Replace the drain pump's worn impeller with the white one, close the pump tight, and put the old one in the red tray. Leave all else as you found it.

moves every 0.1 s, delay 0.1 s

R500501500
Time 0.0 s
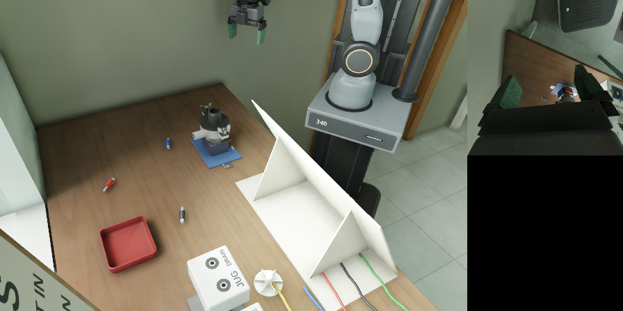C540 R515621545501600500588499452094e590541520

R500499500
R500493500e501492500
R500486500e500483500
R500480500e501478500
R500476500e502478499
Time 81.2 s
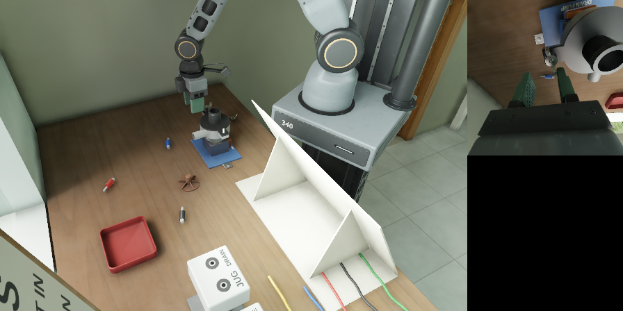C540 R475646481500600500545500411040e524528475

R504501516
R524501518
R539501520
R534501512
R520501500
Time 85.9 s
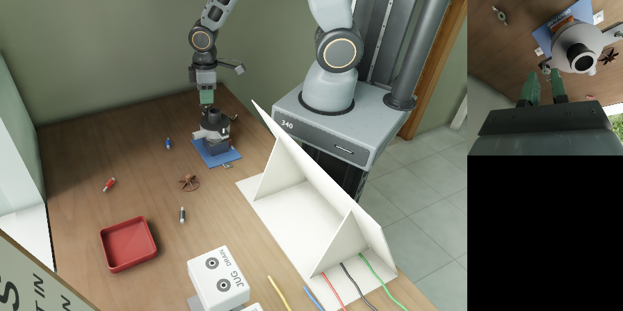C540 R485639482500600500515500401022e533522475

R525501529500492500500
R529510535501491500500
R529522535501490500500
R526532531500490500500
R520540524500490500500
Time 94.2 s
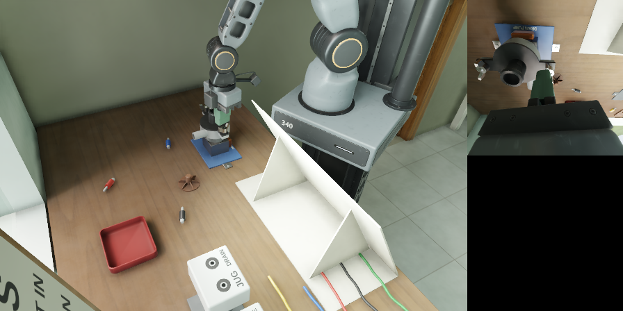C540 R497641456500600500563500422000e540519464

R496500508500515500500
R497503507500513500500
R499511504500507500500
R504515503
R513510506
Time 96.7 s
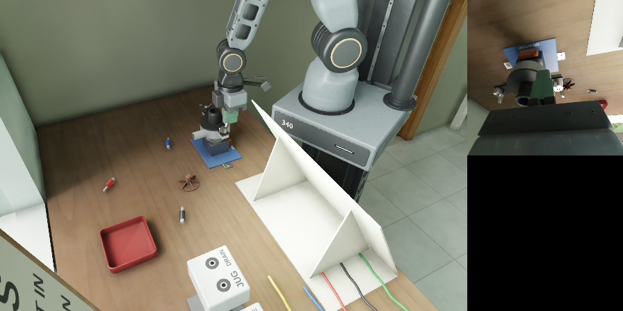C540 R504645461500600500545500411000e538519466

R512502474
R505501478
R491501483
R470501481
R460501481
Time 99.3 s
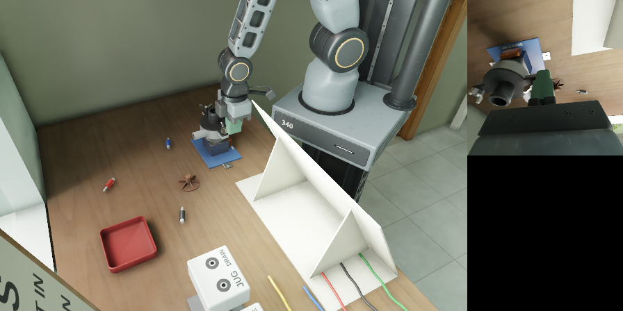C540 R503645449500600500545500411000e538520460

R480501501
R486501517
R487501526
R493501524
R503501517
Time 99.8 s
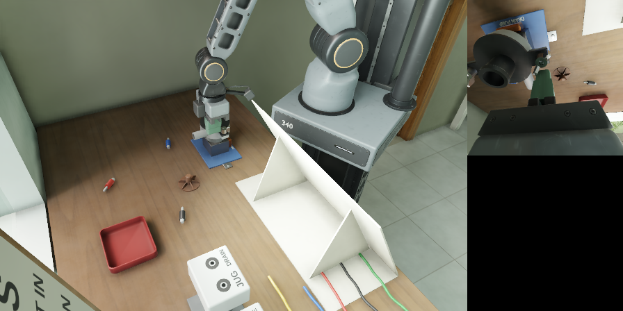C540 R491646452500600500545500411000e532523461

R523501517
R539501520
R534501513
R520502500
R514502484
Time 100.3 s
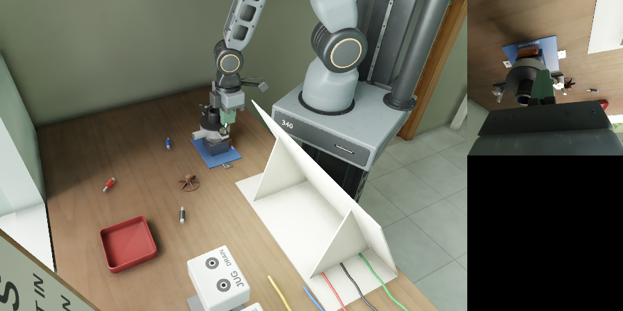C540 R502645461500600500545500411000e538520466

R513501474
R508501476
R496501482
R476501482
R460501480
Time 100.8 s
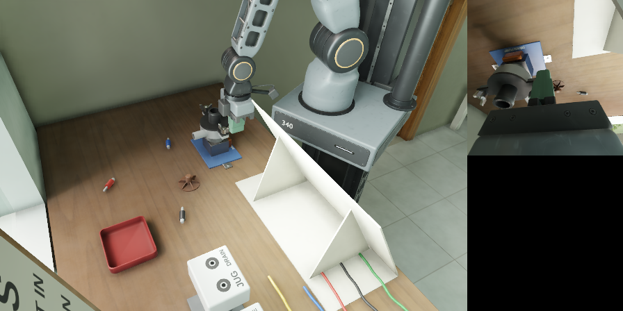C540 R507646451500600501545501411000e540519461

R466502488
R480502501
R486500516
R486501526
R493501524
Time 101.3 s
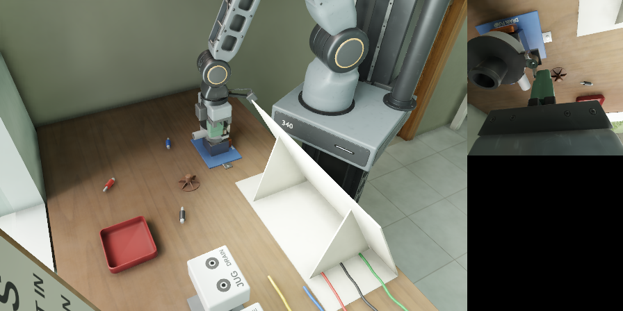C540 R492646448500600500545500411000e532523460

R502501516
R513501512
R519500512
R515493508
R506487502500499500532
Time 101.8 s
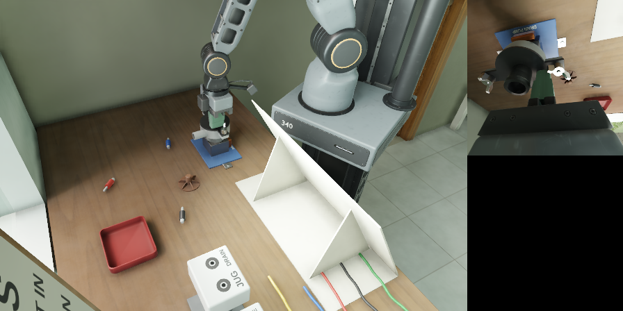C540 R495646458500600500545500411000e534522464

R502491496500494500500
R503498493500488500500
R503501492500485500500
R504502491500485500500
R504502492500485500500
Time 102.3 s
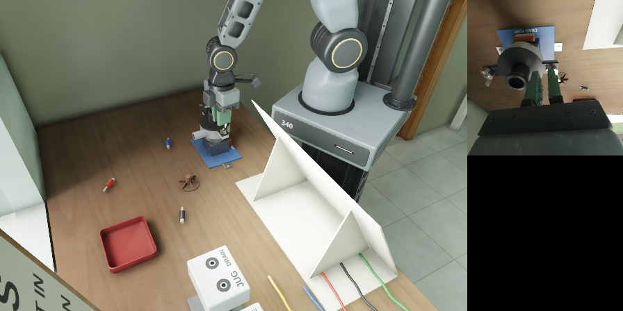C540 R497642456500600500558500419017e539519464

R504501493500486500500
R502501495500491500500
R501502498
R500506500
R500510500
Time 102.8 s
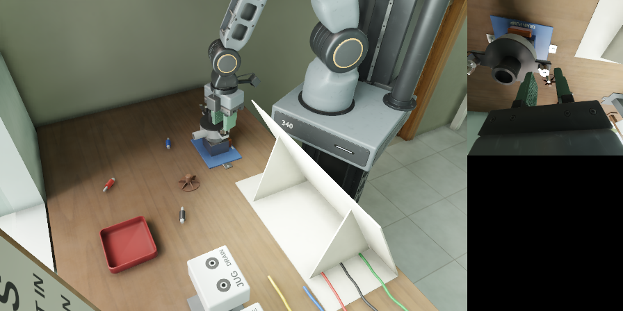C540 R499642453500600500573500432032e539519463

R500508500
hold
hold
R500501500500500500468
hold
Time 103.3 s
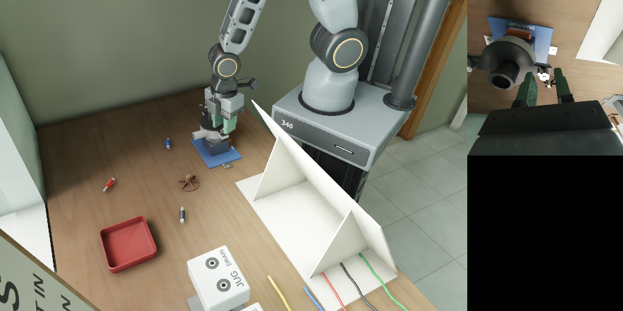C540 R499644453500600500573500431032e537520462

hold
hold
hold
hold
hold
hold
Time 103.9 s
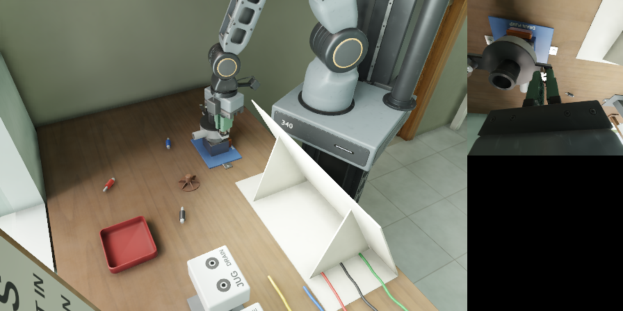C540 R499644453500600500573500432005e537520462

R500501499500502500500
R500501499500513500500
R500501499500525499500
R500501499500530499500
R500501499500529500500
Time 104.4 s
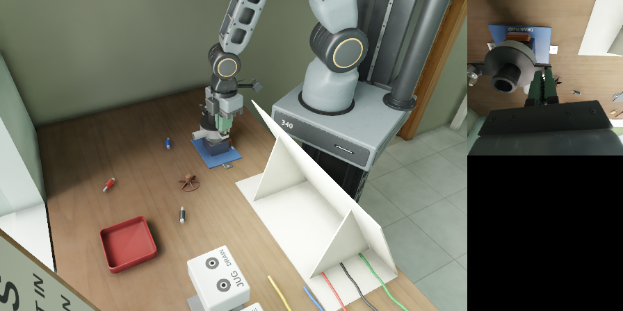C540 R499644453500600500560500420004e537520462

R500501499500519500500
hold
hold
R500501500500500500500
hold
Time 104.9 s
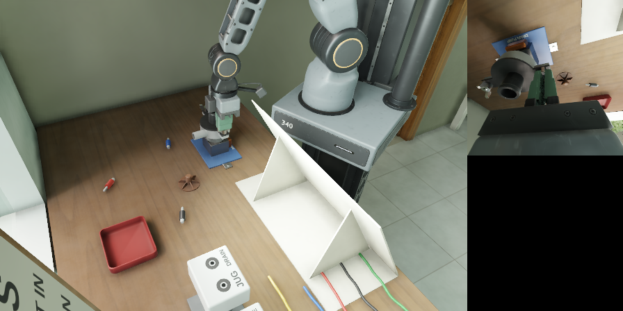C540 R499644453500600500538500408004e537520462

hold
hold
R500501500500501500518
hold
hold
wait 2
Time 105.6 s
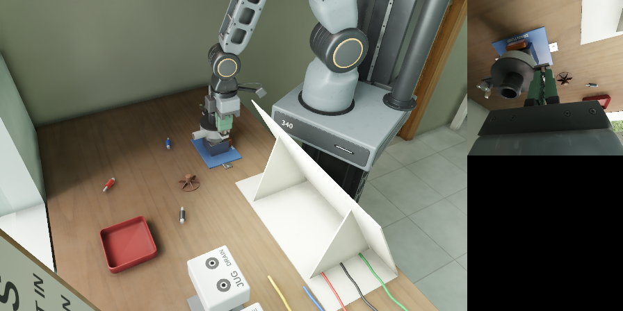C540 R499644453500600500538500408010e537520462

hold
R500500499
R499491498500502500500
R497480497500503500510
R490481490499501500500
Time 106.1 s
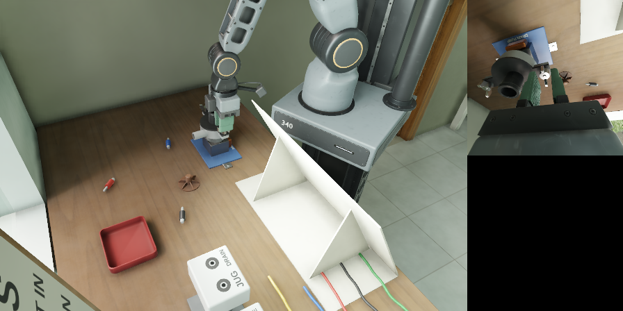C540 R498643453500600500537501407022e539519462

R480489481499498500500
R471500473500497499500
R466508468500497499500
R466518468500497500500
R468526470500497501500
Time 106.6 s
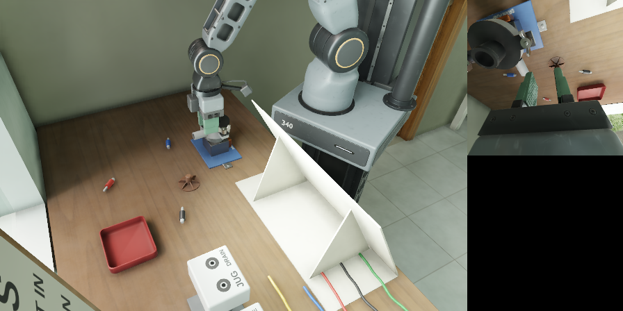C540 R487638442501600500539500408032e535522458

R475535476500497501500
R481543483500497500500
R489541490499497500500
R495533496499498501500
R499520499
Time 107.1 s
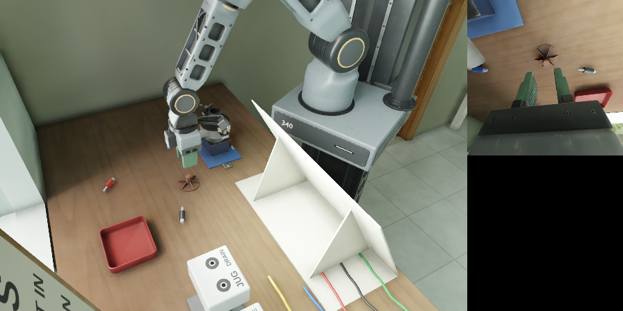C540 R474657430501600500544500410032e517537448

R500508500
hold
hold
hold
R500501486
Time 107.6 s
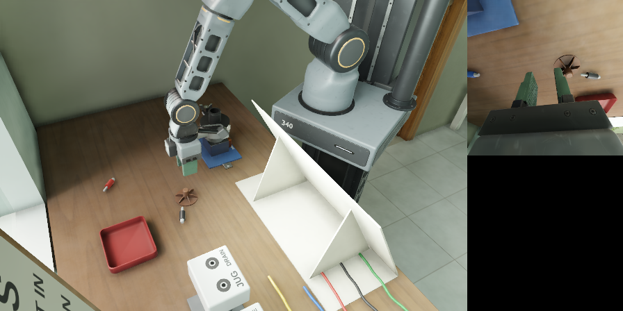C540 R474662430500600500545500411032e515540447

R499501472
R499501469
R499501473
R500501484
hold
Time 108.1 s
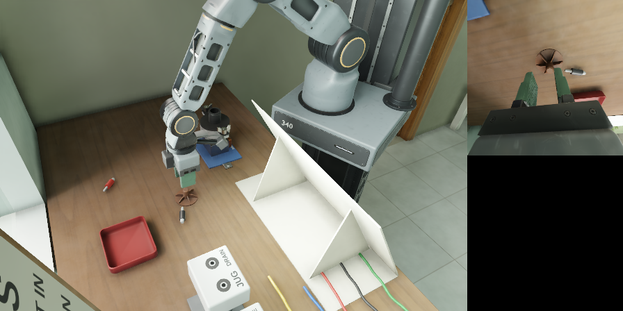C540 R474662418500600500545500411032e516543440

hold
hold
R500513500
R499525501
R499525501
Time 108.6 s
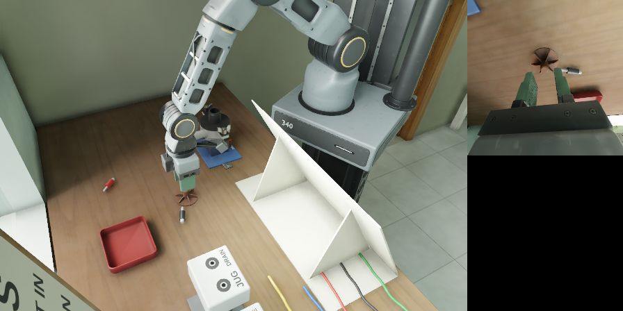C540 R474664416500600500545500411032e515544439

R500517500
R500509500
hold
hold
R501501500500500500468
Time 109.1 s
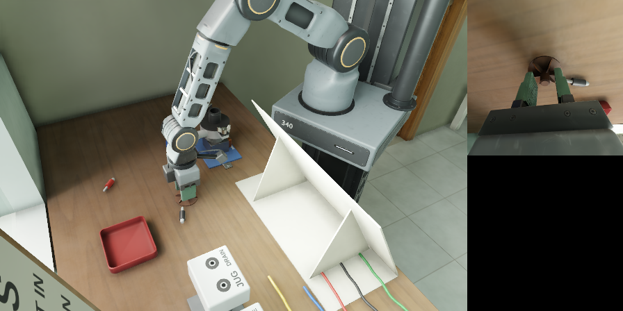C540 R473671417500600500545500411032e512550438

hold
R500501500
hold
hold
hold
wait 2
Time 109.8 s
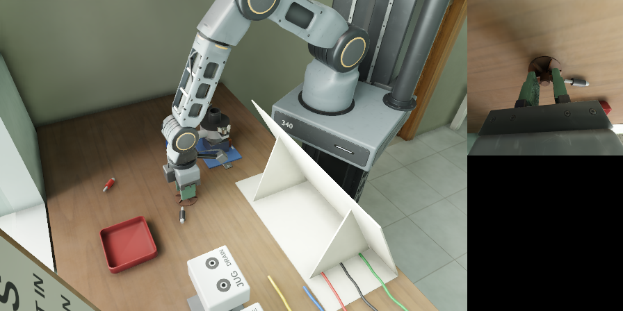C540 R474671417500600500545500411021e512549438

hold
hold
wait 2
R498490498
R495479494
R488473484
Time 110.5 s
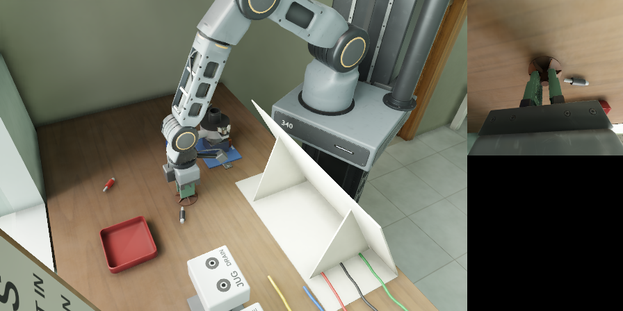C540 R473669416500600500545500411014e512548438

R481475473
R475482465
R472491462
R471497461
R471500461
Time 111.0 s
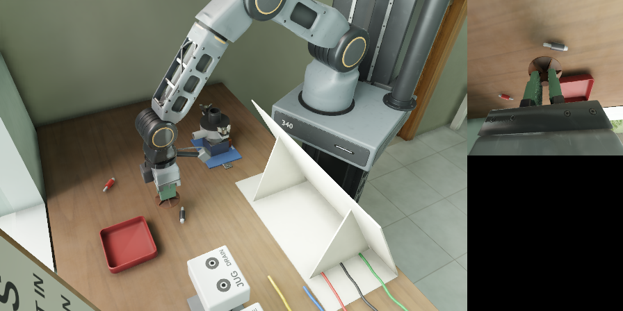C540 R462658401500600500545500411014e514550434

R472502461
R472503463
R477505469
R484507478
R491505489499500500500
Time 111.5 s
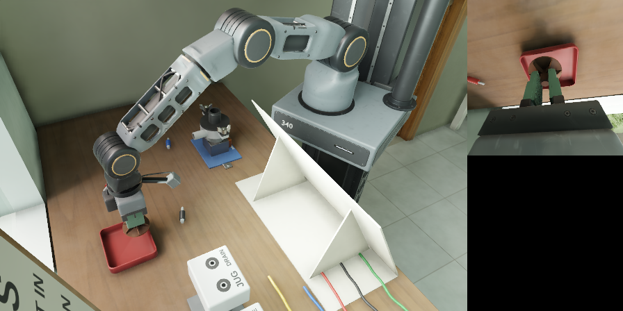C540 R448659381500600501545501411014e509571425

hold
hold
hold
R500511500
R500520500
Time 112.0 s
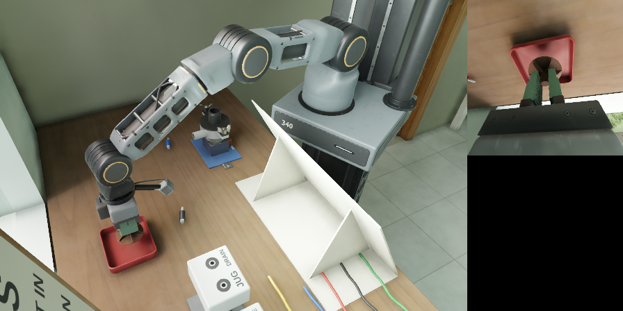C540 R446660378500600500545500411014e508577424

R500523500
R500520500
R500515500
R500510500500499500517
hold
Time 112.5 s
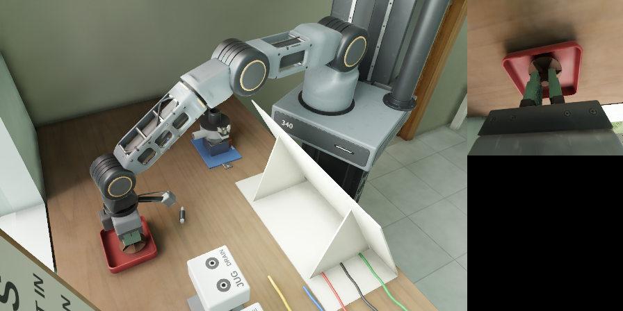C540 R446670378500600500545500411014e507584424

hold
hold
hold
hold
hold
hold
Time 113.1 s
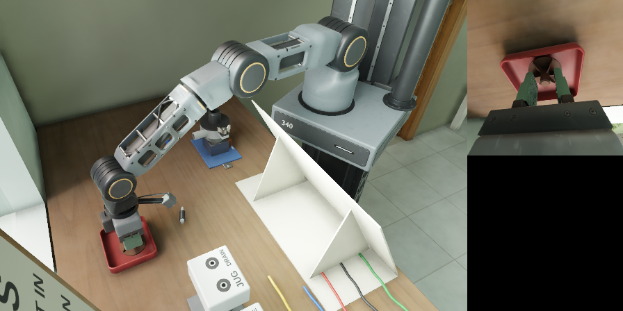C540 R446670378500600500545500411031e507585423

R499489500
R500475500500500500540
R503463502500500500540
R507457505500500500540
R516460512500500500540
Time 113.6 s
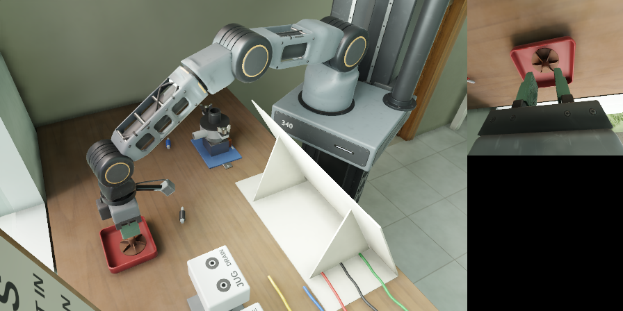C540 R446658379500600500545500411031e508576424

R524468518501500500540
R524479518501501500540
R520489514500500499540
R512496508500500499536
hold
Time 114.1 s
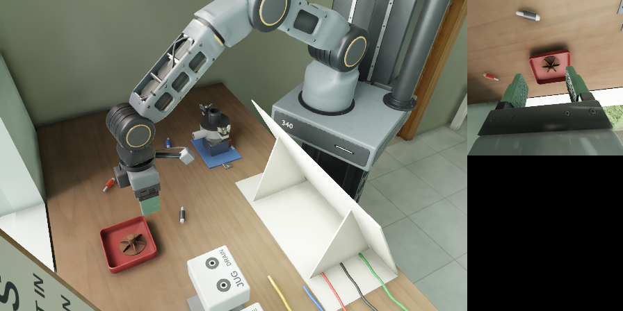C540 R457644387500600500545500411072e515552429

hold
hold
hold
hold
hold
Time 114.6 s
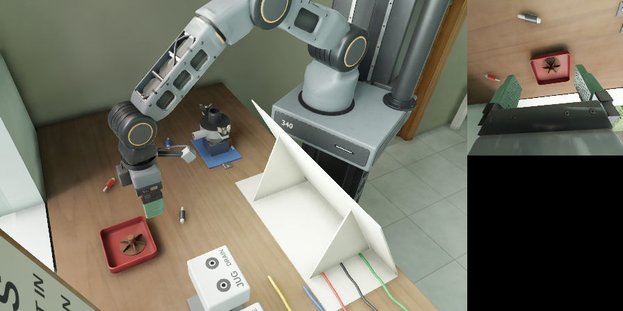C540 R458644387500600500545500411094e516551430

hold
hold
hold
hold
hold
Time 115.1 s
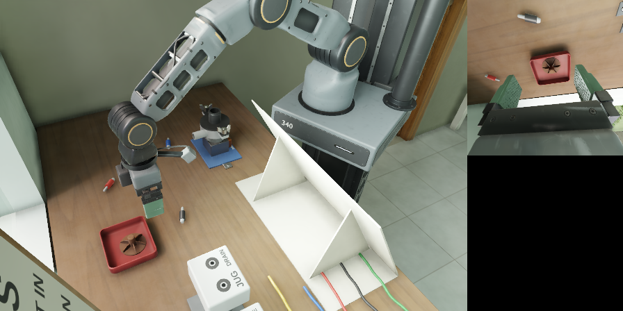C540 R458644387500600500545500411094e516551430

done
